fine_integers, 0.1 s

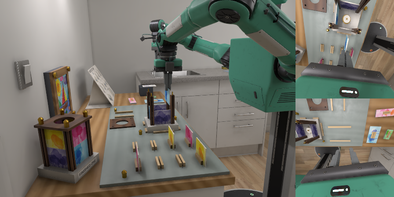R 468 -403 1111, 0 1 -100, 18 -98 -1, 31. L 497 -11 1038, 0 -5 -100, -100 -1 0, 2. Base. Camera 688 881 1225, -11 -96 -25, -99 12 -3
46828,-40266,111099,-31174,-2809,45,3146,49687,-1110,103839,22084,-21893,592,176,0,0,0

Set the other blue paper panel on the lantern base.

46828,-40249,111075,-31174,-2807,45,3146,48200,-5574,106454,22027,-21856,653,4,-9,9,2
